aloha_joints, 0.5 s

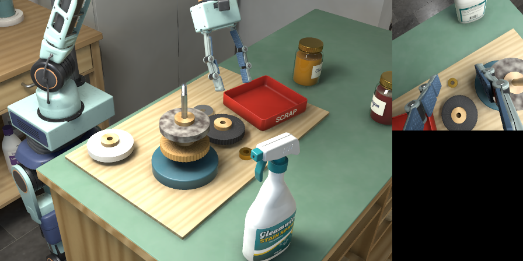R joints -29 20 -19 64 -9 71 -149, 637 90 253, 48 -16 -86, -31 -95 0, 65. Torso joints 450. Base. Camera 1220 -732 842, -52 62 -59, 76 65 0
[-0.504, 0.343, -0.338, 1.125, -0.156, 1.234, -2.598, 0.47, 0.450, 0.000, 0.000, 0.000]

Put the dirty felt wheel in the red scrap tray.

[-0.444, 0.189, -0.364, 1.178, -0.183, 1.319, -2.641, 0.47, 0.450, 0.000, 0.000, 0.000]
